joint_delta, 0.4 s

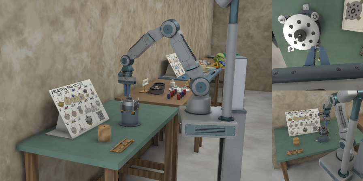R joints -1 24 -20 110 11 48 -97, 508 -125 1003, 1 0 -100, 95 -32 1, 11. Torso joints 549. Base. Camera 305 1854 1450, 7 -98 -21, -100 -7 1

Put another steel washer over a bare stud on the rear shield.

R506514506507507479493498 B500500500
